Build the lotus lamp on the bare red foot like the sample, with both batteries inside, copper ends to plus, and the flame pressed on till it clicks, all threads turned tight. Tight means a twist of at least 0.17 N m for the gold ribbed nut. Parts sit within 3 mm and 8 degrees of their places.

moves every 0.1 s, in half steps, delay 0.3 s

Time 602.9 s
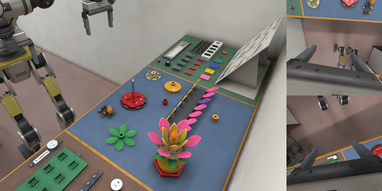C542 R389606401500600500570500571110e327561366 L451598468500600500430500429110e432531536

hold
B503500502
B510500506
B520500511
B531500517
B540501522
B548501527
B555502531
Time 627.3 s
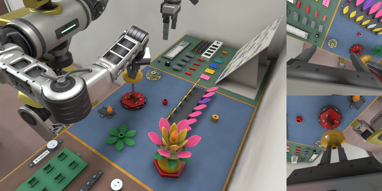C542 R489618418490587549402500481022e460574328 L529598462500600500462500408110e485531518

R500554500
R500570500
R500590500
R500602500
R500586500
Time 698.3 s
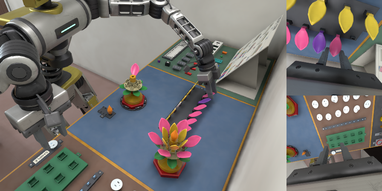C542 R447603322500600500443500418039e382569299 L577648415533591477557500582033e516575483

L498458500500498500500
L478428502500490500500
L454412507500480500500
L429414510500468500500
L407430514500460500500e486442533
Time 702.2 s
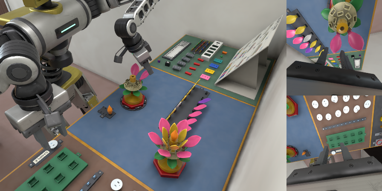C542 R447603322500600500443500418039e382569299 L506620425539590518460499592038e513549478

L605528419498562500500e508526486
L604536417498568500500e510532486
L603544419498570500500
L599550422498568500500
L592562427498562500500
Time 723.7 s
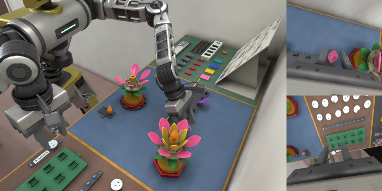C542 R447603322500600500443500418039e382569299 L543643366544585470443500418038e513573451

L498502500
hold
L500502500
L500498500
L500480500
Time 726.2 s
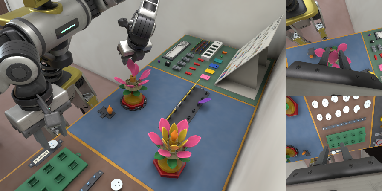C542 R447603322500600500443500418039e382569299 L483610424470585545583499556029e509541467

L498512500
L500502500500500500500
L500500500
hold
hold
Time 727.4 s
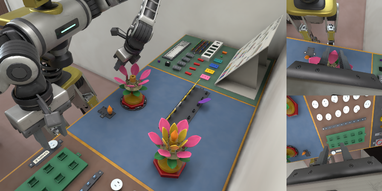C542 R447603322500600500443500418039e382569299 L474621430456584532560501580029e511544476

hold
hold
hold
L500500500500502500509
L500496500
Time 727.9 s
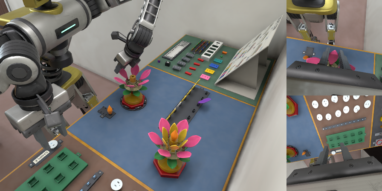C542 R447603322500600500443500418039e382569299 L474624430456584532560501580029e512546476

L500476500500500500500
L505456495
L532450476497498494500
L566456453492498489494
L593478433486498482500
L607506422483498477500e500500459
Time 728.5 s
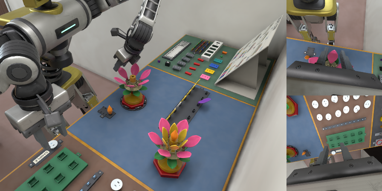C542 R447603322500600500443500418039e382569299 L475620429456584532560501580038e511544477

L614528417483498473500e503508451
L616540417480498471500e505518450
L615548419480498469500
L613556421480496469500
L606566425481496473500
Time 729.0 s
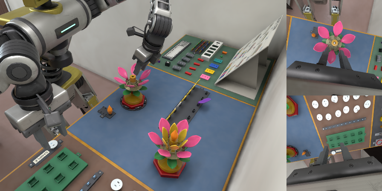C542 R447603322500600500443500418039e382569299 L499616412471594520559501581032e510542469

L595574433483498477500
L566570453489500484500
L536556475494500489500
L514532489
L504512497
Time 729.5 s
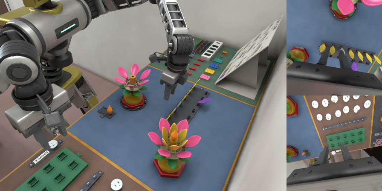C542 R447603322500600500443500418039e382569299 L527631392494600504557500582032e512553456

hold
hold
hold
hold
hold
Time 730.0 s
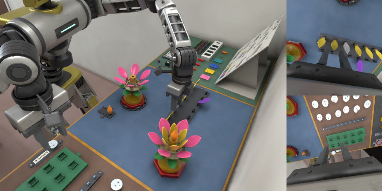C542 R447603322500600500443500418039e382569299 L532639389498600501557500582032e512558453

L500514500
L500528500
L500536498
L500534498
L500520500
L500508500500500500485
hold
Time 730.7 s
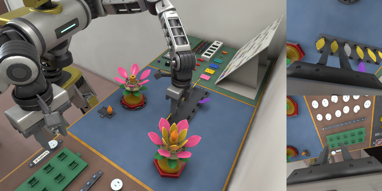C542 R447603322500600500443500418039e382569299 L532644389498600501557500582032e512561452

L500502500
hold
L500498500
L500480500
L500454500
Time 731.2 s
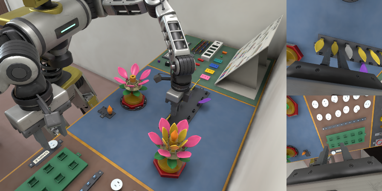C542 R447603322500600500443500418039e382569299 L532646389498600501557500582020e512563451

L496418501500508500500e492448514
L491390506500520500500
L472380513500542500500
L450388524500564500500
L427404534500584500500
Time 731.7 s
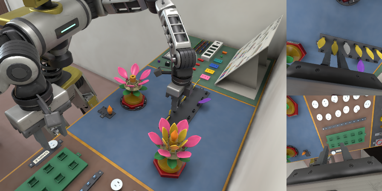C542 R447603322500600500443500418039e382569299 L531637389498600501559500581019e512557453

L410420542498596500500
L399438546498602500500
L392456551500602500500e490472555
L386478552500598500500e491480547
L386502552500590502500
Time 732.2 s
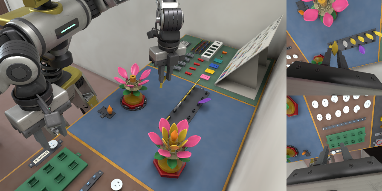C542 R447603322500600500443500418039e382569299 L517609396500600501595500532019e509541466

L405542545500574502500
L429574532500554502500
L461576518500530502500
L485558507
L496532501
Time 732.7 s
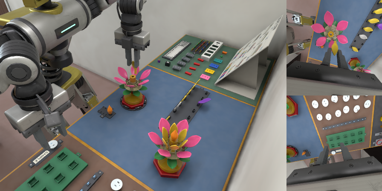C542 R447603322500600500443500418039e382569299 L489607409501600500587499451019e508538477

L500512498500500502500
hold
hold
hold
hold
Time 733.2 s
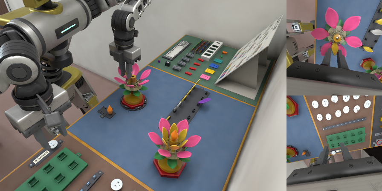C542 R447603322500600500443500418039e382569299 L483619411500600500580500440019e511544474

hold
L500502500498502498500
L500504498497502496500
L500510498
L500514500
L500518500e501502496
L500518500
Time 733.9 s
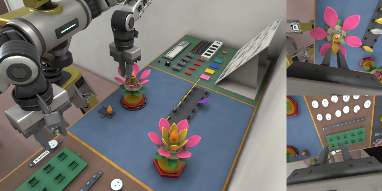C542 R447603322500600500443500418039e382569299 L484620410502600499579498439019e511544475

L500512500
hold
hold
L500502502500502500508
L500498502
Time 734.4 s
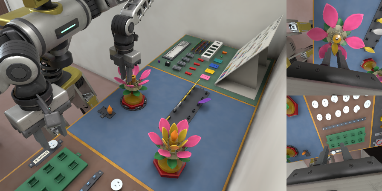C542 R447603322500600500443500418039e382569299 L484623410502600499579498439019e511545473

L500484500
L504466497500502500500
L519454484500514500500
L539454470500530500500
L564480449500554502500
L581512436500576502505e515538462
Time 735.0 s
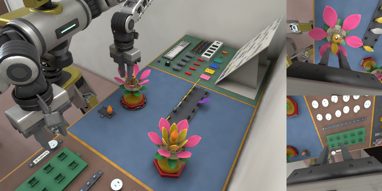C542 R447603322500600500443500418039e382569299 L484620410502600499578498438027e511543474

L587536432500592500500e515548452
L585546435500600500500e513554449
L582554438500602500500e508556444
L580558440500598500500
L577566443500588500500
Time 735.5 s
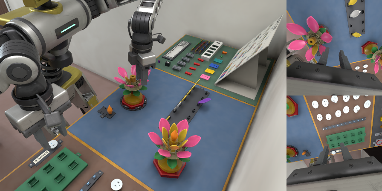C542 R447603322500600500443500418039e382569299 L501617397499600499535499406032e513549468

L569568446500576498500
L550560462500552498500
L526544479500528498500
L511524492500512498500
L504508497
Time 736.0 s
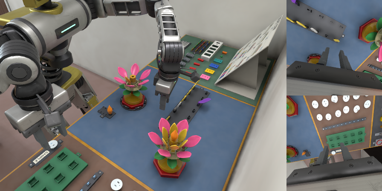C542 R447603322500600500443500418039e382569299 L521633382497600501455500411032e513565452

hold
hold
hold
hold
hold
L500514500
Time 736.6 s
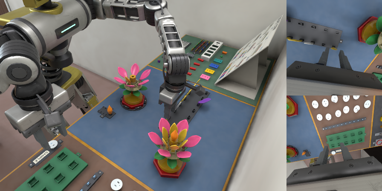C542 R447603322500600500443500418039e382569299 L525639379498600501444500417032e512570448

L500528498
L500536498
L500532498
L500520500
L500506500500500500485
L500502500
hold
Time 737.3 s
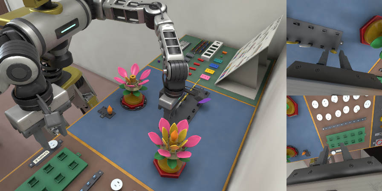C542 R447603322500600500443500418039e382569299 L525645379498600501444500417032e512573447

hold
L500498500
L500478500
L500450502
L497410505500494500500
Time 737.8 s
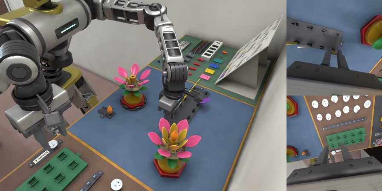C542 R447603322500600500443500418039e382569299 L525646379498600501444500417019e512574447

L494380509500486500500
L486368521500480498500
L475374537500476498500e499420547
L459392561500472500500
L446418582500470500500
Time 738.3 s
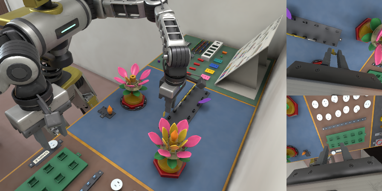C542 R447603322500600500443500418039e382569299 L524629380498600501448500415019e512564450

L435460598500470500500
L429500607500470500500
L430540605500472502500
L438564593500478502500
L457568563500486502500e500520551
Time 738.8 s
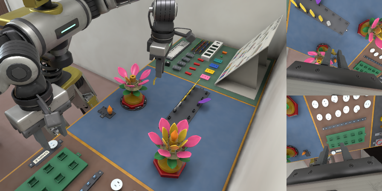C542 R447603322500600500443500418039e382569299 L512604397500600500470500405019e512548469

L478556533500492502500
L492532512
L496512503
L498502500502500500500
L500500500
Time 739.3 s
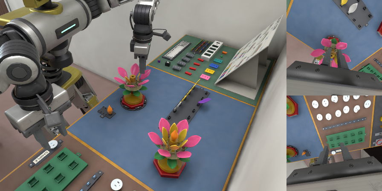C542 R447603322500600500443500418039e382569299 L499617417500600499487499401019e512551487

hold
hold
hold
L502502500498498502500
L504504499496498503500
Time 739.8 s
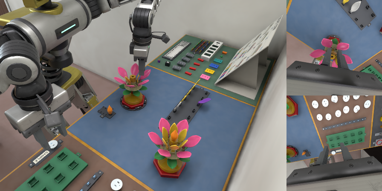C542 R447603322500600500443500418039e382569299 L499619417500600500488500401019e512552487

L502510502
L500514500
L500518500500500502500
L500518500
L500512500
hold
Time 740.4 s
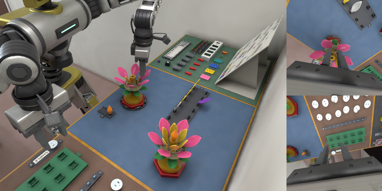C542 R447603322500600500443500418039e382569299 L499621417499600499489498401019e513554488

hold
L500500500500500500507
L500496500
L500480500
L506464499
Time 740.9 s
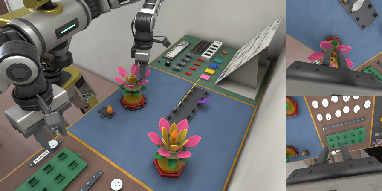C542 R447603322500600500443500418039e382569299 L499623417498600499489498401019e513555488

L531464494500506500500
L563478488500512500500
L590506481500524500500e506510489
L610532479502532500506
L616550478502538500500
